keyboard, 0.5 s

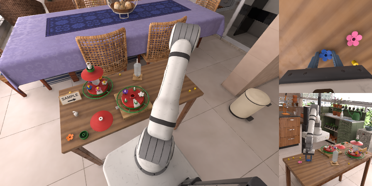R 242 727 666, 0 100 1, 97 0 -24, 39. Base. Head -31 52. Camera 740, 0 79 62, 100 0 0

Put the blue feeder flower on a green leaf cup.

> a41 r36 s25 x10
